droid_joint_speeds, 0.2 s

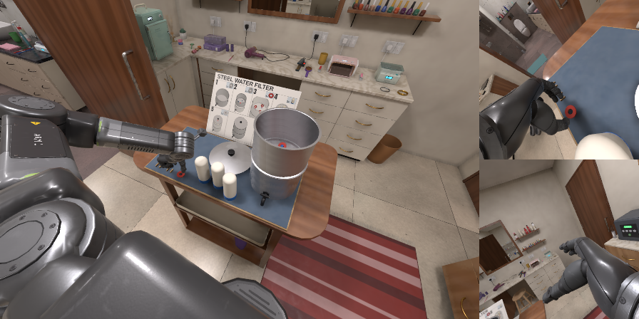R joints 12 49 71 139 -98 91 -105, 281 -369 1372, 75 60 -30, 67 -67 32, 96, tips 15 -12 123, 21 106 124, 4 106 125, -13 107 122, -28 104 102. L joints 89 76 -123 112 45 -84 135, 342 514 890, 0 0 -100, -9 -100 0, 43, tips 15 -17 124, 24 -76 125, 6 -75 125, -10 -40 66, -21 -39 59. Torso joints 381. Base. Head 30 48. Camera 58 73 1473, 58 32 -75, 50 -87 2

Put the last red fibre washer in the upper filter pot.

[0.00, 0.00, 0.00, 0.00, 0.00, 0.00, 0.00, 0.00, 0.000, 0.000, 0.000, 0.000, 0.000, 0.000, 0.000, 0.000, 0.000, 0.000, 0.000, 0.000, 0.000, 0.000, 0.000, -0.05, -0.03, -0.02, -0.04, -0.02, 0.05, 0.04, 0.55, 0.000, 0.000, 0.000, 0.000, 0.000, 0.000, 0.000, 0.000, 0.000, 0.000, 0.000, 0.000, 0.000, 0.000, 0.000, 0.000, 0.000, 0.000, 0.00, 0.00, 0.00]
